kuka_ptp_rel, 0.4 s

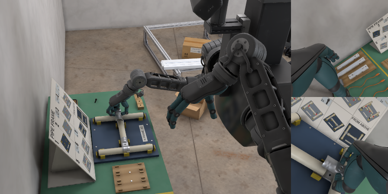R joints -17 30 16 119 36 -68 1, 436 -396 810, 0 4 -100, 100 3 0, 14, tips 17 26 107, 17 66 108, 6 45 63, -10 42 56. L joints 120 71 -56 135 108 -110 66, 292 246 1296, 0 0 -100, -100 0 0, 96, tips 15 12 123, 21 -106 124, 4 -106 125, -13 -107 122. Torso joints 338. Base. Camera 544 908 1848, -15 -80 -58, -99 17 2

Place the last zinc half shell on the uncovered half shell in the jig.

R: PTP_REL {A1 -1.24, A2 -1.65, A3 0.05, A4 1.03, A5 -1.24, A6 0.26, A7 -0.41}
R: GRIP(0.0)
L: PTP_REL {A1 -0.04, A2 0.12, A3 0.01, A4 0.16, A5 0.05, A6 0.06, A7 0.03}
